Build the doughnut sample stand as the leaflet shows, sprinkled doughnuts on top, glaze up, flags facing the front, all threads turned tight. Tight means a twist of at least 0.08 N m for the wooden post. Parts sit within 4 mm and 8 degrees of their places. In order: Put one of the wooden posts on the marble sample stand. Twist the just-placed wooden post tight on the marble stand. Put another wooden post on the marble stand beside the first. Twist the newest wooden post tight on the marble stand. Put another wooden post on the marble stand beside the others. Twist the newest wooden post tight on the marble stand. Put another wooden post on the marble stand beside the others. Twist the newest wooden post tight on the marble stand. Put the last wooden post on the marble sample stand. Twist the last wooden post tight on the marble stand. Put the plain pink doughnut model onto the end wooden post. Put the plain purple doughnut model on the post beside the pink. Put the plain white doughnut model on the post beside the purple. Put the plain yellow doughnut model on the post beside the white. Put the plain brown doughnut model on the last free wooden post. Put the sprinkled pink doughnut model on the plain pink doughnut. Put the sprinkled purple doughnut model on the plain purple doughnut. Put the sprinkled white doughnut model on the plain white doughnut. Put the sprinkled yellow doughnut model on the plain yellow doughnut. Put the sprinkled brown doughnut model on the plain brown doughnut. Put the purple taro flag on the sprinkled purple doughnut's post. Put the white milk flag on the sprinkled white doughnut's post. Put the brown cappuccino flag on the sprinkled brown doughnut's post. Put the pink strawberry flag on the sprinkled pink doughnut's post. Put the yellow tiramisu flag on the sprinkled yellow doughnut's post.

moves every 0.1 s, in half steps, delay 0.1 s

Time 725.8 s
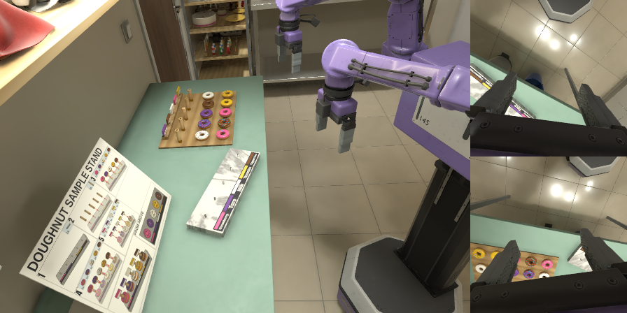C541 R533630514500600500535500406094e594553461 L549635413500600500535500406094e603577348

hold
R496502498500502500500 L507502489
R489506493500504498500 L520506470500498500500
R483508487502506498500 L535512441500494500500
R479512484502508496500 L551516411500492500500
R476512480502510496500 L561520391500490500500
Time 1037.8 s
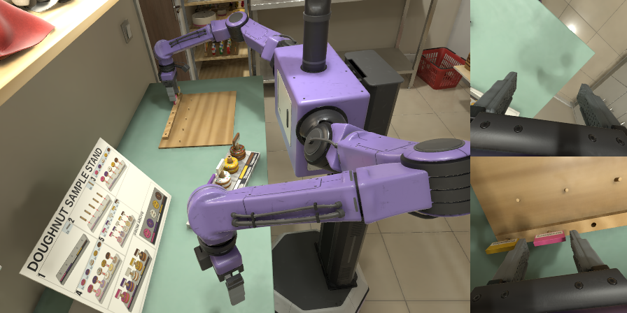C541 R409683572500600500497500400064e491609568 L480657331500600500542500409094e561583325

R497530499
hold
hold
R502500499501500502480
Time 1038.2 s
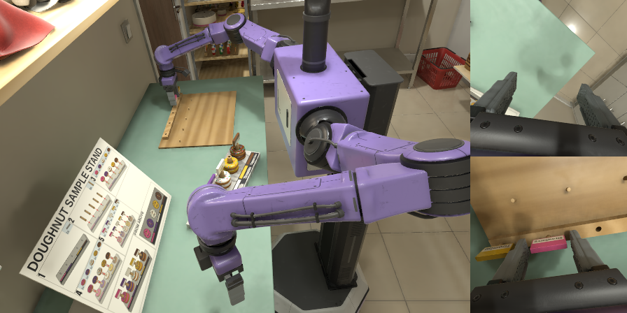C541 R408688572500600500497500400064e489610567 L480657331500600500542500409094e561583325

hold
hold
hold
hold
R500500500500500500493
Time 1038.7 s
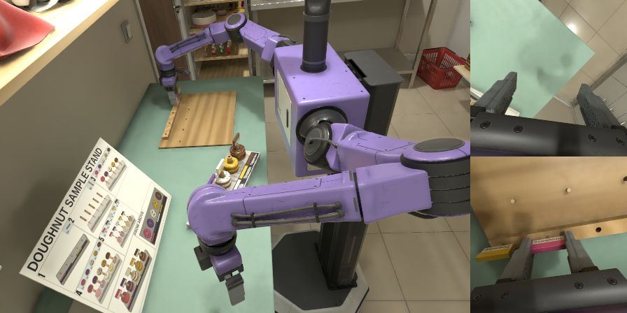C541 R409688571500600500497500400049e490610567 L480657331500600500542500409094e561583325

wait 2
R500474500
R501446497
R505410484e518480511
R511390465
R523398429497502499500
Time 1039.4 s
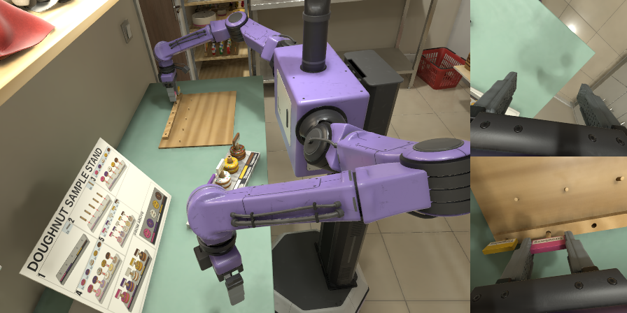C541 R409681571499600500497500400049e491608568 L480657331500600500542500409094e561583325

R531420399499506498500
R539450373499508498500
R543470359499508498500
R546482354499508498500e503482497
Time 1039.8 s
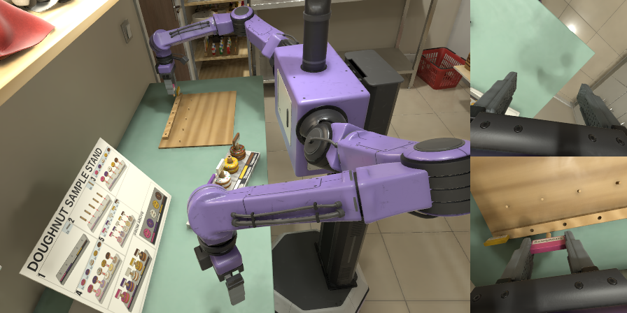C541 R412667558499600500495500400049e495604570 L480657331500600500542500409094e561583325

R547486351499508498500e495480491
R547488351499508498500e487478486
R547488351497508499500e478472478
R547488351497508499500e471466470
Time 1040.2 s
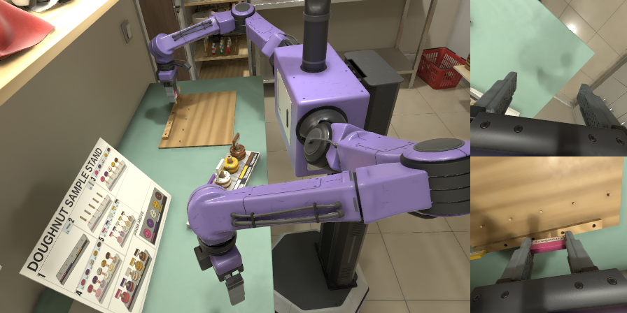C541 R419664535499600501490501400049e495601569 L480657331500600500542500409094e561583325

R547488351497508499500e466462463
R547488351499508498500e461458454
R547488351500508500500e456456445
R547488351500508500500e453454436
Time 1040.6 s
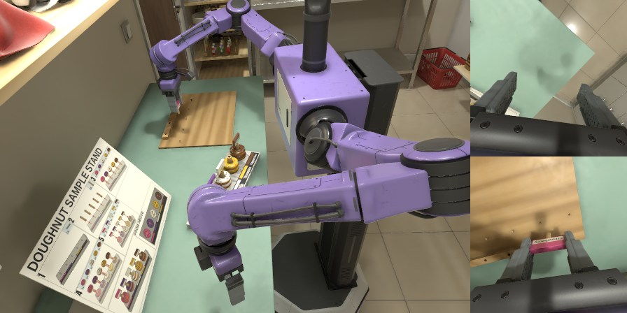C541 R425662512500600500486500401049e490595564 L480657331500600500542500409094e561583325

R547490351498508501500e452454427
R546490349497508499500e454452419
R546492349497508499500e453456410
R547490351497508499500e456458401
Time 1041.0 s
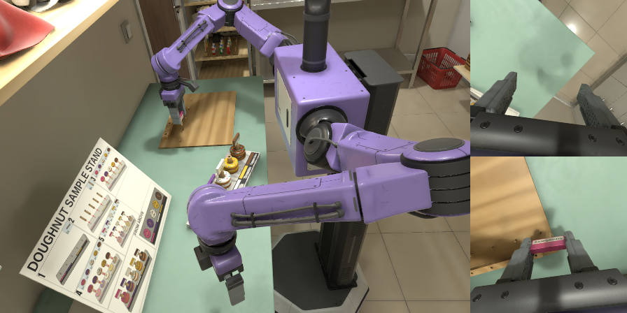C541 R432660488499600501482501402049e483587553 L480657331500600500542500409094e561583325

R547490351497508499500e459462396
R547490351498508501500e463466390
R546490349498508501500e467472382
R546492349498508501500e474476378
